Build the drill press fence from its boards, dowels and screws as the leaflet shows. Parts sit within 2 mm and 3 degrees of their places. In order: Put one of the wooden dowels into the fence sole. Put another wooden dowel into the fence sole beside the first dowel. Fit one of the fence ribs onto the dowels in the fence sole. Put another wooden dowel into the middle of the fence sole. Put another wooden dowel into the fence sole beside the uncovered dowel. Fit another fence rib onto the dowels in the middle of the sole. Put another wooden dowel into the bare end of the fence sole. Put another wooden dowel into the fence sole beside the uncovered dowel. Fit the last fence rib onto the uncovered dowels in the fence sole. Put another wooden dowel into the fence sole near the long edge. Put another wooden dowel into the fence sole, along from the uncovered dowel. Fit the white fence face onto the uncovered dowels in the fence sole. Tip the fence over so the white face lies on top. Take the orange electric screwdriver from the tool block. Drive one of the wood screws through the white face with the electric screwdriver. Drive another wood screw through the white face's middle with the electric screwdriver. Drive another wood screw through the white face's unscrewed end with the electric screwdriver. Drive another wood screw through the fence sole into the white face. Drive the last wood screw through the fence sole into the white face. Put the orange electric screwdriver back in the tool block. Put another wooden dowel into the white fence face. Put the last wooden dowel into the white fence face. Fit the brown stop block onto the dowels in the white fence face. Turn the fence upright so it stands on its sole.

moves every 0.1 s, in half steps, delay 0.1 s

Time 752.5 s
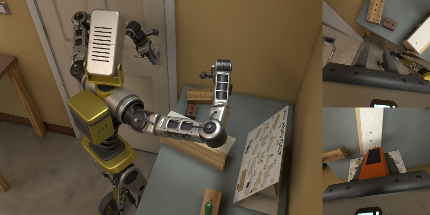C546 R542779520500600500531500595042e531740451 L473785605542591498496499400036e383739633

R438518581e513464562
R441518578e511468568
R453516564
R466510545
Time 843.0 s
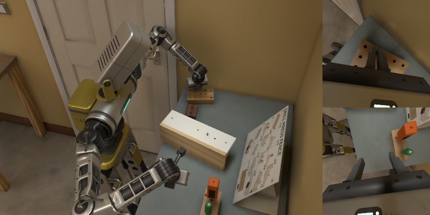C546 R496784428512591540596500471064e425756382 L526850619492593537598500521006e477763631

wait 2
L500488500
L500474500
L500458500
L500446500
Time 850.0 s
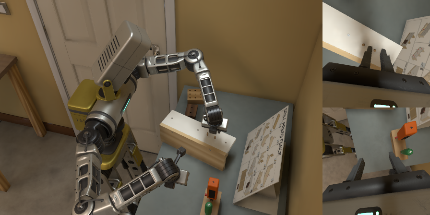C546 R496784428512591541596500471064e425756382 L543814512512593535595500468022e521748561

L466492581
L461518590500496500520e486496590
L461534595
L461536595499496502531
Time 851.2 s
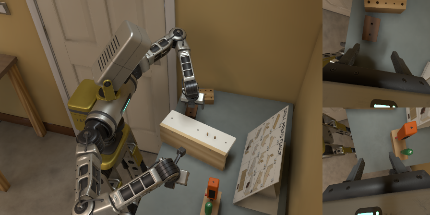C546 R496784428512591541596500471064e425756382 L521831567509594533597500475082e500756615

L492566546500498500500
L501552527e486524510
L502530511
hold
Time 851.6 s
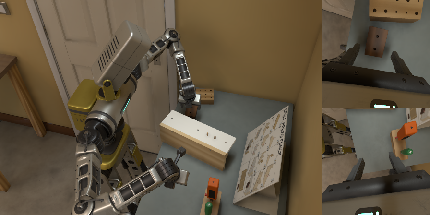C546 R496784428512591540596500471064e425756382 L518844577508594533597500476082e494762621

hold
hold
L503522507500498500500
L502544514
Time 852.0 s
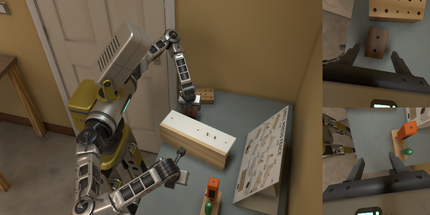C546 R496784428512591540596500471064e425756382 L518846578508594533597500476082e493763621

L503550517
L504540512e498522499
L501528508
L500518507
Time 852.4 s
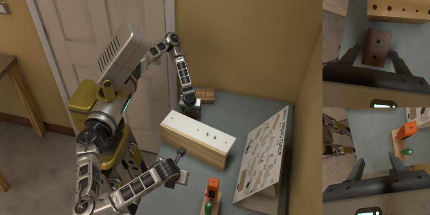C546 R496784428512591540596500471064e425756382 L519856581508594534597500477082e494767620

L502508504
hold
hold
L500500500500500500460
L500500500500500500460
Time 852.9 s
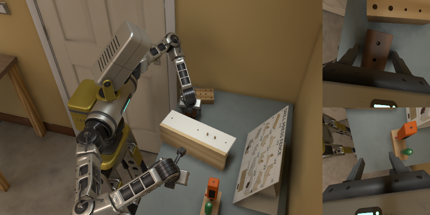C546 R496784428512591540596500471064e425756382 L519857581508594534597500477082e494767620

L500500500500500500460
L500500500500500500490
L500500500500500500490
L500500500500500500490
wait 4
R510502514507504500500 L500488500
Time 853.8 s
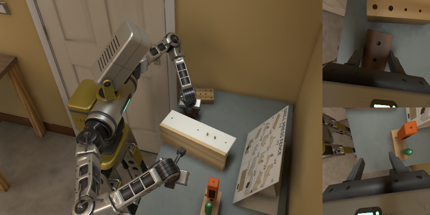C546 R496784428512591540596500471064e425756382 L519857581508594534597500477059e494767620

R521506532514508500500 L500474500
R533510550522512503500 L501456498
R543512564527516504500 L500444500498500499500
R548512570529518503500e534510507 L500452497493502500500
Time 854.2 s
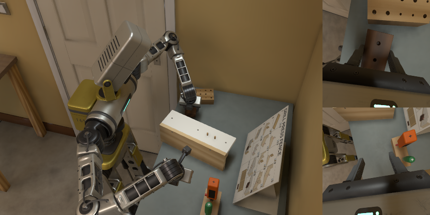C546 R503786438514584552593507464064e430758383 L519849581508594533597500477059e490765623

R548512570530520502504e533510508 L501464496484504499500
R548512570532520503500e531516507 L503462492475506497500
R548512570532520503513e535520510 L504454488467508494500
R548510570532518503500e530518509 L509452477465510495500
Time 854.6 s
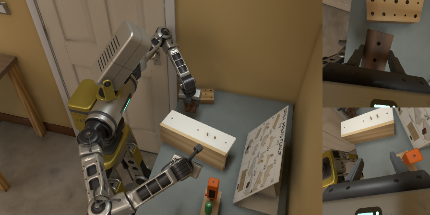C546 R513789453521571568587519454081e438761385 L520840580511598516596493473059e479763630

R548510568532518500512e531526512 L516456467465510495500
R551510567530520502500e536528515 L523462457463510496500
R551512567532520503513e535532517 L523468453463510496500
R550510569532520503500e538528519 L526470450463510494500
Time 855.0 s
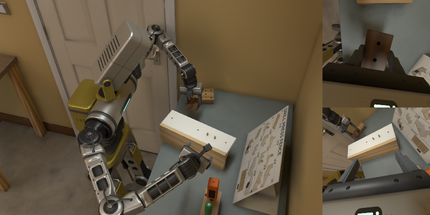C546 R522791466528557577580530449105e444765387 L523832572514599492594484470059e473762632

R548508568530520502504e538528522 L526470450463508494500
R549508566530520502500 L524470448463508496500
R552508565530520502500 L526470450465510495500
R552510565530520502500 L525474447463510494500
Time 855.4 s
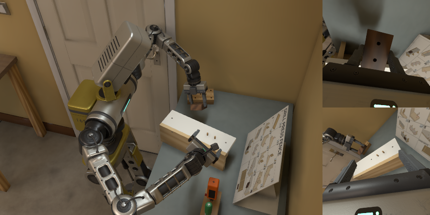C546 R534793483540537584571546446110e454774394 L529825560517591462591471469059e472762633

R549508566532518503500 L524474448462510495500
R549506566532518503500 L524472448463510496500
R549504563530520502500 L524472448465510495500
R539502552524516500500 L524472448465508495500
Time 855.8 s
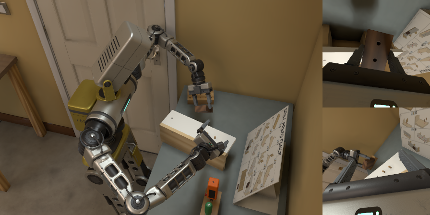C546 R544794495549520585563558449110e461781400 L534820550516579440588461472059e474762632

R528502537517512500500 L524472448462510495500
R515500518510508500500 L524472448462510495500
L526472450465508495500
R500500500500500500500 L524470451465508495500
